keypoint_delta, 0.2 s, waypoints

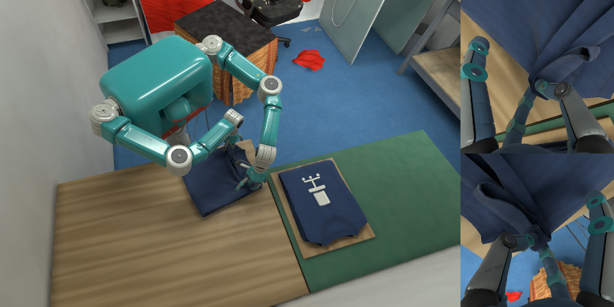R -9 1068 671, -11 99 5, -45 -9 89, 0, tips 0 -7 122, 75 0 122, 0 5 126, -75 0 122. L 94 1069 458, -20 96 -21, -45 10 89, 0, tips 0 5 123, 76 0 122, 0 -8 126, -75 0 122. Base. Camera 1132, 0 86 50, 100 0 0

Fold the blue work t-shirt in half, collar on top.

R517518511494499496494499495t500529475i500500500m500454448r500500500 L518516503488498510493499502t500467471i500500500m500545448r500500499 B500500500
